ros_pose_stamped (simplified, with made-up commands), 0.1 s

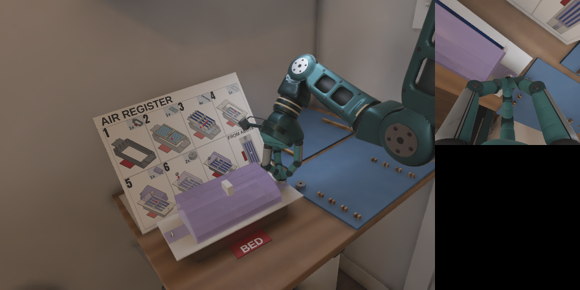R 367 100 85, 0 5 -100, 20 -98 -5, 0, tips 0 -8 149, 6 3 150, -4 3 151. Base. Camera -157 422 525, 83 -27 -49, -37 -92 -12
pose: {position: {x: 0.3672, y: 0.1001, z: 0.0852}, orientation: {x: -0.995, y: -0.098, z: -0.002, w: 0.024}}
gripper: {position: 0.0000}
thumb: {thumb_x: 0.0000, thumb_y: -0.0077, thumb_z: 0.1495}
index: {index_x: 0.0060, index_y: 0.0034, index_z: 0.1502}
middle: {middle_x: -0.0044, middle_y: 0.0025, middle_z: 0.1507}
base: {forward: 0.0000, left: 0.0000, turn_left: 0.000}

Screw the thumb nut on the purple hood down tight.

pose: {position: {x: 0.3658, y: 0.0995, z: 0.0771}, orientation: {x: -0.999, y: -0.028, z: 0.006, w: 0.024}}
thumb: {thumb_x: 0.0000, thumb_y: -0.0057, thumb_z: 0.1475}
index: {index_x: -0.0030, index_y: -0.0016, index_z: 0.1442}
middle: {middle_x: 0.0056, middle_y: -0.0035, middle_z: 0.1437}
base: {forward: 0.0002, left: 0.0000, turn_left: 0.000}
